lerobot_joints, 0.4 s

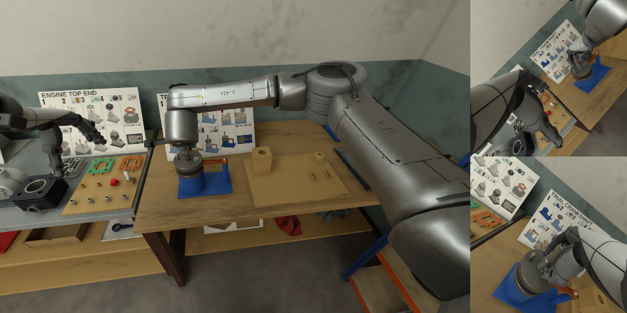R joints 91 30 -82 88 -130 74 -92, 681 51 181, 14 2 -99, 99 -3 14, 24, tips 16 35 132, 27 75 135, 6 75 133, -11 44 72. L joints 55 83 -36 137 74 -73 50, 549 271 324, 0 0 -100, -94 34 0, 104, tips 9 10 133, 25 -112 135, 6 -113 135, -11 -113 131. Torso joints 704. Base. Camera 138 -14 630, 73 -14 -66, -19 -98 0
{"right_j1.pos": 91.5, "right_j2.pos": 30.0, "right_j3.pos": -82.4, "right_j4.pos": 87.9, "right_j5.pos": -130.3, "right_j6.pos": 73.5, "right_j7.pos": -91.8, "right_grip.pos": 24, "right_thumb_x.pos": 16.2, "right_thumb_y.pos": 34.7, "right_thumb_z.pos": 131.5, "right_index_x.pos": 26.6, "right_index_y.pos": 75.4, "right_index_z.pos": 135.0, "right_middle_x.pos": 6.0, "right_middle_y.pos": 75.4, "right_middle_z.pos": 133.1, "right_ring_x.pos": -11.0, "right_ring_y.pos": 43.6, "right_ring_z.pos": 71.8, "left_j1.pos": 54.6, "left_j2.pos": 83.0, "left_j3.pos": -36.3, "left_j4.pos": 137.2, "left_j5.pos": 74.4, "left_j6.pos": -73.4, "left_j7.pos": 50.3, "left_grip.pos": 100, "left_thumb_x.pos": 8.8, "left_thumb_y.pos": 9.9, "left_thumb_z.pos": 133.1, "left_index_x.pos": 24.9, "left_index_y.pos": -112.4, "left_index_z.pos": 134.9, "left_middle_x.pos": 6.5, "left_middle_y.pos": -112.6, "left_middle_z.pos": 135.3, "left_ring_x.pos": -11.3, "left_ring_y.pos": -113.2, "left_ring_z.pos": 131.3, "t1.pos": 703.7, "forward.pos": 0.0, "left.pos": 0.0, "turn_left.pos": 0.0}

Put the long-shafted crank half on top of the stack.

{"right_j1.pos": 91.4, "right_j2.pos": 30.0, "right_j3.pos": -82.4, "right_j4.pos": 87.9, "right_j5.pos": -130.4, "right_j6.pos": 73.5, "right_j7.pos": -91.7, "right_grip.pos": 54, "right_thumb_x.pos": 13.1, "right_thumb_y.pos": 16.5, "right_thumb_z.pos": 133.7, "right_index_x.pos": 25.6, "right_index_y.pos": 86.6, "right_index_z.pos": 135.5, "right_middle_x.pos": 6.9, "right_middle_y.pos": 89.0, "right_middle_z.pos": 135.3, "right_ring_x.pos": -10.9, "right_ring_y.pos": 43.7, "right_ring_z.pos": 71.8, "left_j1.pos": 54.7, "left_j2.pos": 83.0, "left_j3.pos": -36.3, "left_j4.pos": 137.2, "left_j5.pos": 74.5, "left_j6.pos": -73.4, "left_j7.pos": 50.3, "left_grip.pos": 100, "left_thumb_x.pos": 8.8, "left_thumb_y.pos": 9.9, "left_thumb_z.pos": 133.1, "left_index_x.pos": 24.9, "left_index_y.pos": -112.4, "left_index_z.pos": 134.9, "left_middle_x.pos": 6.5, "left_middle_y.pos": -112.6, "left_middle_z.pos": 135.3, "left_ring_x.pos": -11.3, "left_ring_y.pos": -113.2, "left_ring_z.pos": 131.3, "t1.pos": 703.6, "forward.pos": -0.1, "left.pos": 0.0, "turn_left.pos": 0.0}
